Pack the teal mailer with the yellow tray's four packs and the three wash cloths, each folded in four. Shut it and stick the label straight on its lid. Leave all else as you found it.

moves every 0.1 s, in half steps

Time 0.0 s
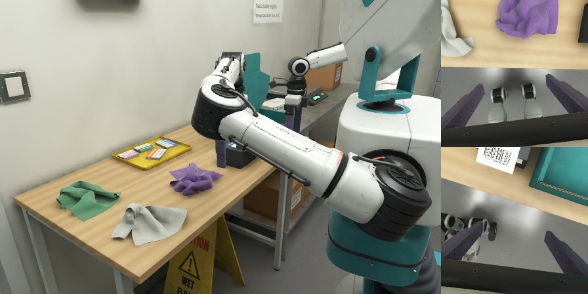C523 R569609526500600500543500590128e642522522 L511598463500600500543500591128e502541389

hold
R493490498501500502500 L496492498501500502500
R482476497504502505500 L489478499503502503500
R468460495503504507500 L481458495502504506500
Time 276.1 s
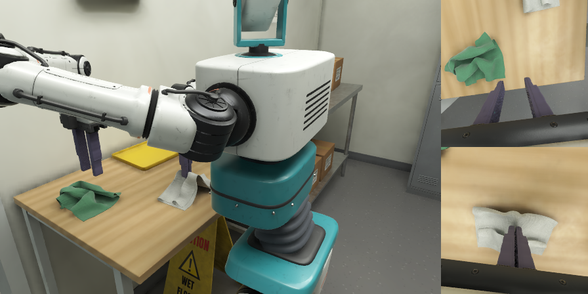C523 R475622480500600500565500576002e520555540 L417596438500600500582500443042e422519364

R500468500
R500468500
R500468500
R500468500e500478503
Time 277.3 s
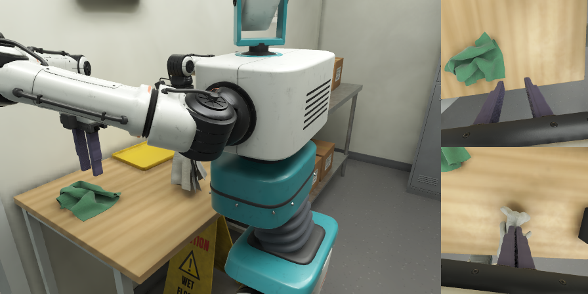C523 R475601480500600500564500576002e519544540 L417596438500600500582500443042e422519364

hold
hold
hold
hold
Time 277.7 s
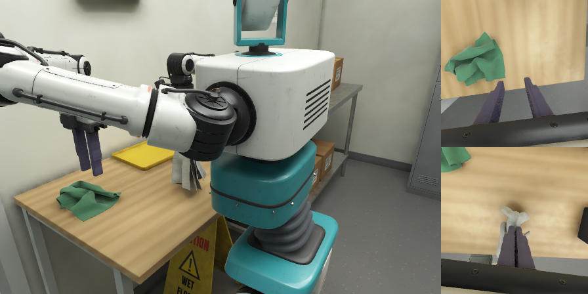C523 R475600480500600500565500576002e519544540 L417596438500600500582500443042e422519364

hold
hold
hold
hold
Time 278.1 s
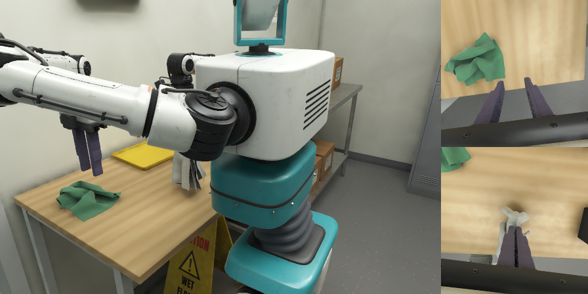C523 R475600480500600500565500576002e519544540 L417596438500600500582500443042e422519364

hold
hold
hold
hold
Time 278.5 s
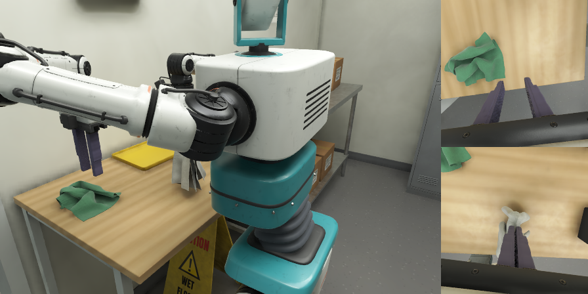C523 R475600480500600500565500576002e519544540 L417596438500600500582500443042e422519364

hold
hold
hold
hold
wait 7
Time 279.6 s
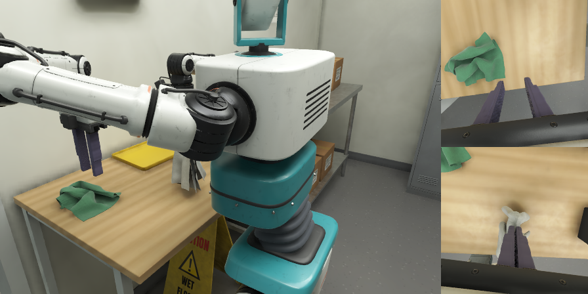C523 R475600480500600500565500576002e519544540 L417596438500600500582500443042e422519364

R492502506 L506502501500498500500
R482506512500498500500 L512502503500494500500
R471510518500496500500 L518504503500490500500
R463512522500496500500 L522506502500488500500
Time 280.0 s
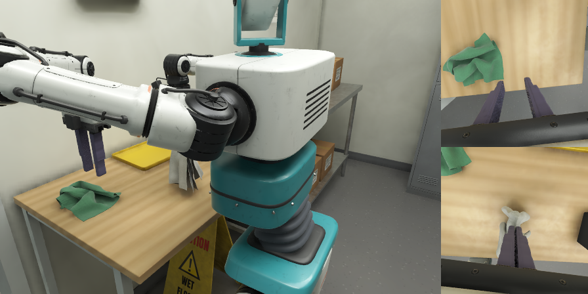C523 R471601483500600500563500577002e518544540 L420597439500600500585500447042e422519365

R460514524501496502500 L524508501500488500500
R460516524501496502500 L524506501500488500500
R462518523500496500500 L527506502500486500500
R462518523498496501500 L528508503500486500500
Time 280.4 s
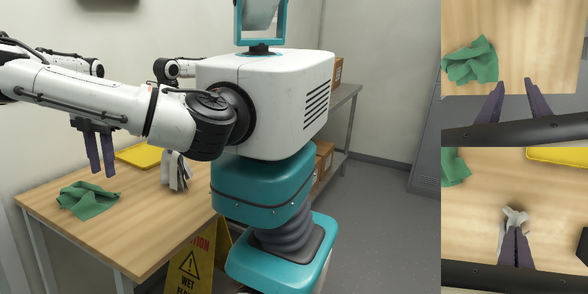C523 R464604487501600500561499579002e517546539 L424598439500600500589500454042e422518365

R465520523500496503500 L528508503500486500500
R466524522501496502500 L528508503500486500500e503492507
R465528520 L527508502500488500500e503492507
R467528519500498500500 L526508500500488497500e502496506
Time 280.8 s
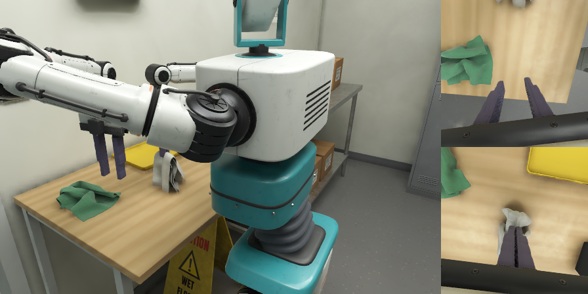C523 R456609492500600500559500581002e515549537 L431600440499600500593501464042e423517367

R469530519 L527508502502488499500
R469532519501498502500e492504493 L528508500500488500500
R470532517e491506492 L530508502500486500500
R470534517501498502500 L532510502500486500500
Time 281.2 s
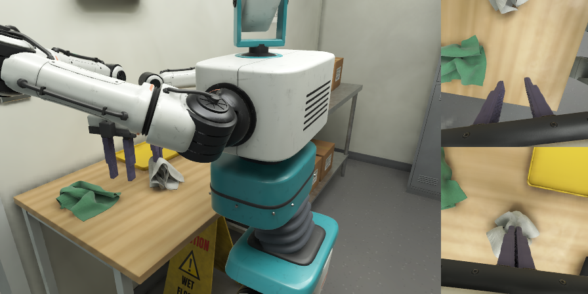C523 R448617497500600500558500582002e512551535 L438602440500600500597500475042e423516368

R473538517500498500500 L534512501499486498500
R476538514 L534512501499486498500
R477538513 L537514501500486500500
R480540513 L537512501500486500500
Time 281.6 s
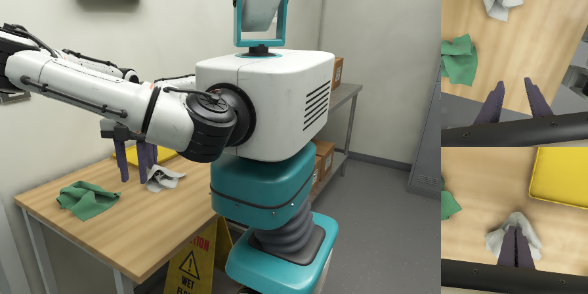C523 R442626501501600500557500582002e510555533 L445605440500600500599500485042e423516372

R485532510 L530510499502488499500
R489524506 L521508501502492499500
R493512503
L503500500
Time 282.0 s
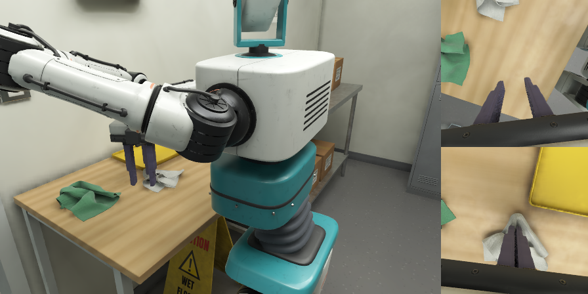C523 R440631502501600500557500582002e509557531 L450606440500600500600500492042e423516374

hold
hold
R500500500500500500524
hold
hold
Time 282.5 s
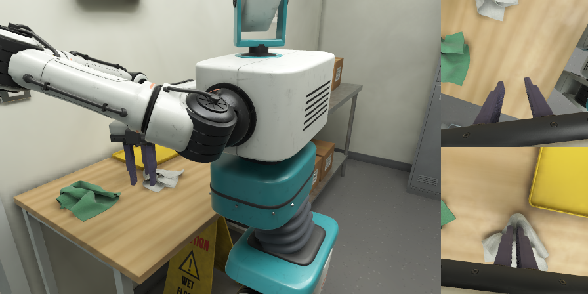C523 R440631502500600500557500582019e509557531 L450606440500600500600500492042e423516374

hold
hold
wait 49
R500484500 L498500501
R500464500500498500503 L497500505500502500500
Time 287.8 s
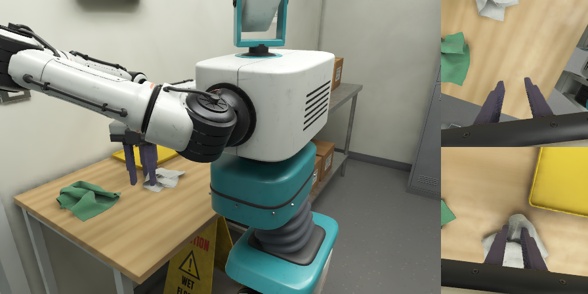C523 R440630502500600500557500582026e509557531 L450606440500600500600500492042e423516374

R503444500 L493502511500504500500
R511434504500496500507e508466514 L489504519500508500500
R527436512500488500500e523462525 L485506535500514500500
R545446521500480500503 L482510548500516500500
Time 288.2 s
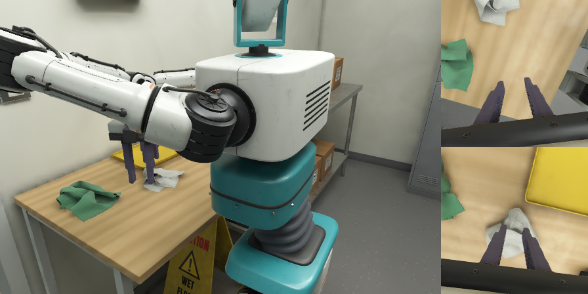C523 R443616503500600500553500585033e511550535 L448607445500600500599500485042e423517378

R557458526500474500500 L487508538500510500500
R564468528499470498503 L492504522501506502500
R565472530499468498500 L496502514501504502500
R564474528500468497500 L494504518500506500500
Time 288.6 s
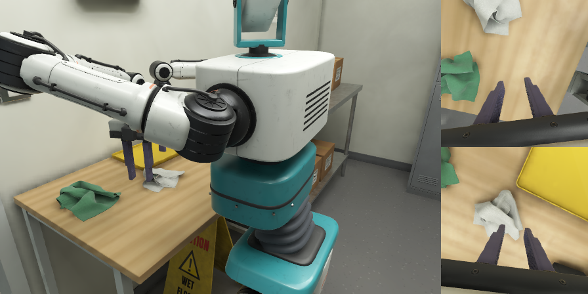C523 R456608509499600500533500594039e524547543 L446608451500600500598500479042e423519383

R561480525502468499500 L492512535500510500500e503504533
R558484521499468498500 L490518549500512500500
R552490517499468498500 L492520550500512500500
R547494514502468499503 L495520545501510502500
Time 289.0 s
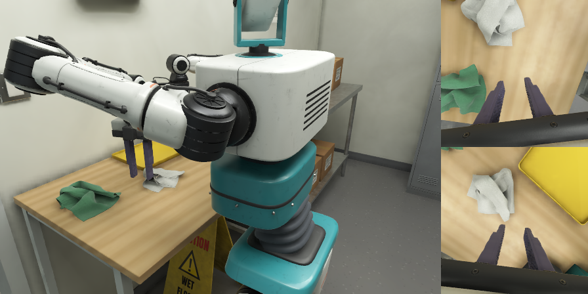C523 R469605514499600500509500600039e536545548 L444612460501600499596499471042e424521392

R542496510502468499500 L498522540501508502500
R540498509499468498500 L500524541501508502500
R540500509499468498500 L501528546500508500500
R539500507499466498500 L503532549502508499500
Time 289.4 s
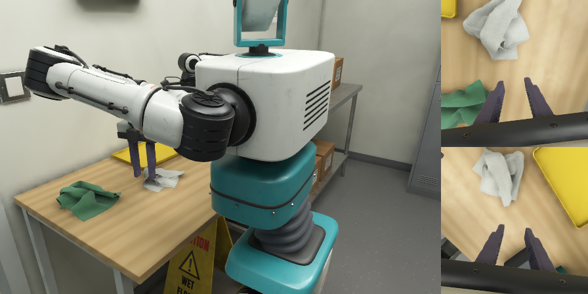C523 R478604516499600500484500599042e545545550 L444617470500600499594500465042e426526401

R539500507500466500500 L503532549503508500500
R539500507502468499500 L502532547501508502500e518522545
R531500506502476499500 L501526540501508502500e517516537
R521500504500482500500 L503518529
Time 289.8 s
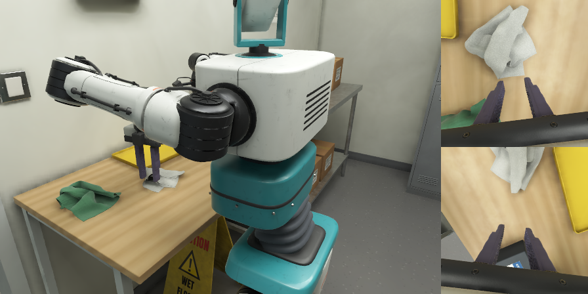C523 R486604517500600500463500593042e553545551 L445623479500600499592500460042e430532410

R510500502 L501508514500502500500
hold
R500500500
L500500500
hold
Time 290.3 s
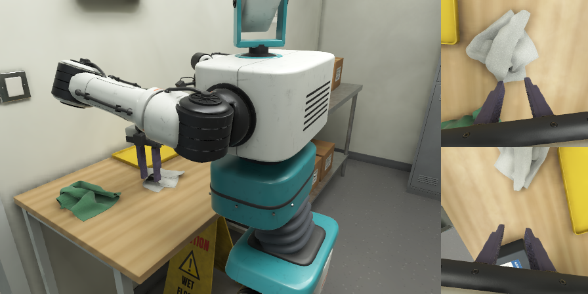C523 R488604518500600500458500591042e554545552 L445625481500600499591500458042e430533412

L502506499
L502514499500502500497
L504520499500504500500
L504524499500504500495
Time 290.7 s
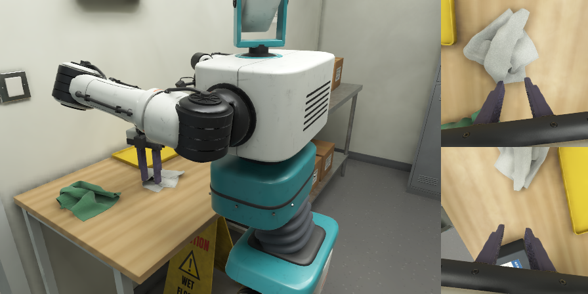C523 R488604518500600500458500591042e554545552 L445628481500600500590500457042e430534413

L504526499500504500500
L503526497
L502522499
L500520500
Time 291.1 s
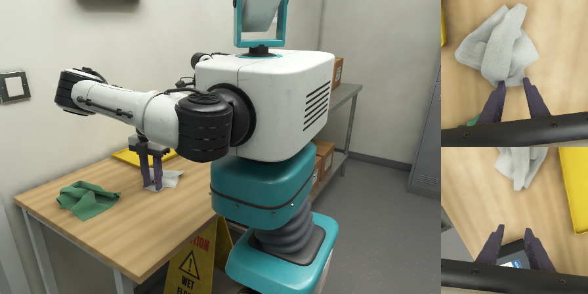C523 R488604518500600500458500591042e554545552 L446633481500600500589500455037e431538413

L500516500
L500510500
hold
hold
